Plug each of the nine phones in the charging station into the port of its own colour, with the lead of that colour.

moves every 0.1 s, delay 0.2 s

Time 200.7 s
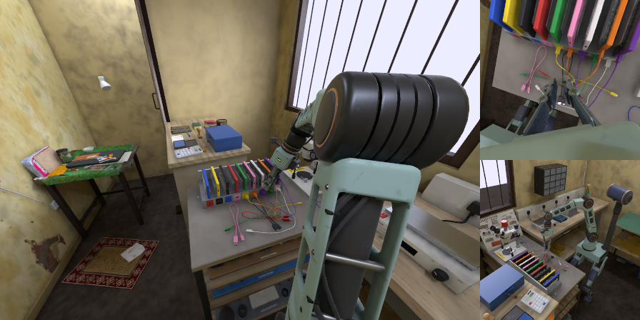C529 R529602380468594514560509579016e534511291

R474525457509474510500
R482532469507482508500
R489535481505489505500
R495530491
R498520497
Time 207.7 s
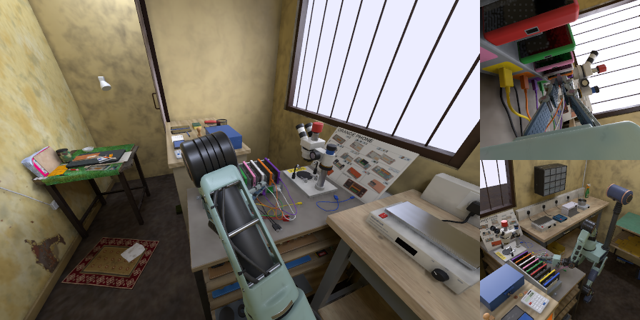C529 R527617404563498578499400498011e485537319

hold
R498500504
R497500507
R497500509
R496500509
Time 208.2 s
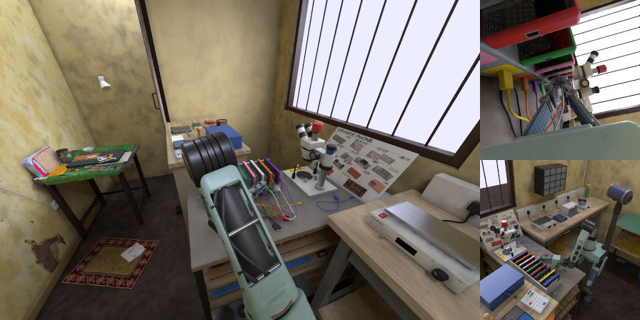C529 R527617405563498577499400498011e485537320

R496500509
hold
R497500508500497500500
hold
hold
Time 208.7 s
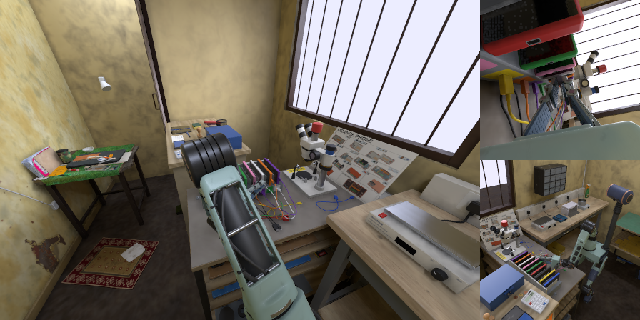C529 R526617406565498576499400498011e485538320

R497500506
R498500505500498500510
R499500503500498500509
R499500500
R500500493
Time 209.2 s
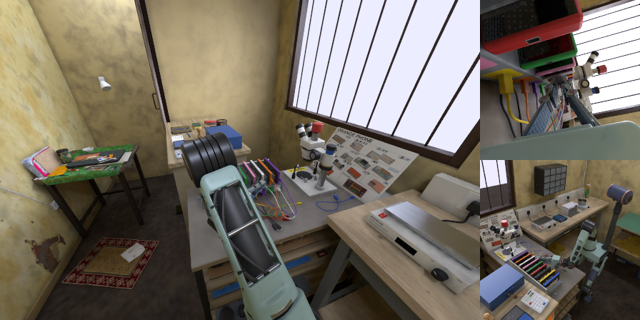C529 R526617406563498577499400498014e485537320

R495500489
R489500482
R483500474
R478499468498502499500
R475498467494505496500
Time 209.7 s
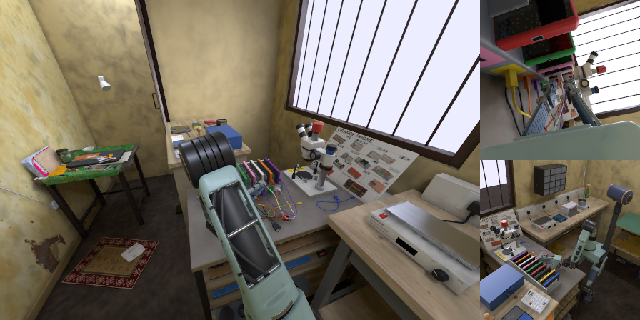C529 R523617399563498578499400498020e483535316

R476493469486511490500
R480490474477516485500
R483488479469520483500
R486487482462522483500
R488487483456521486500
